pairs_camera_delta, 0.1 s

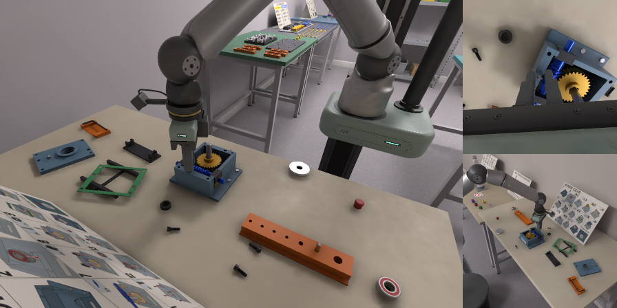R -95 20 545, -4 81 59, -3 -59 81, 14. Base. Camera 421, 4 -81 -59

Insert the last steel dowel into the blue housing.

position x=+11 y=-17 z=-20 | base forward=+0 left=+0 turn_left=+0.0
